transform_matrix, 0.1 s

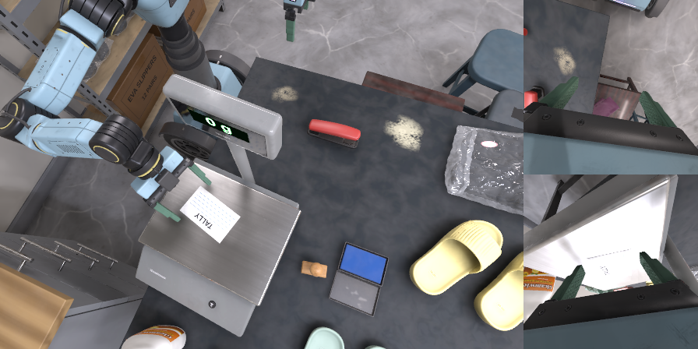R 404 -577 908, 52 -16 -84, 29 96 0, 98. L 476 -19 930, 0 0 -100, 0 100 0, 110. Camera 651 -640 1526, -17 27 -95, 93 36 -7
right matrix: -0.803 0.295 0.518 0.404 0.245 0.956 -0.164 -0.577 -0.543 -0.005 -0.840 0.908; gripper: 0.098
left matrix: -1.000 0.000 0.000 0.476 0.000 1.000 0.001 -0.019 0.000 0.001 -1.000 0.930; gripper: 0.110

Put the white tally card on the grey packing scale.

right matrix: -0.803 0.295 0.518 0.399 0.245 0.956 -0.164 -0.575 -0.543 -0.005 -0.840 0.932
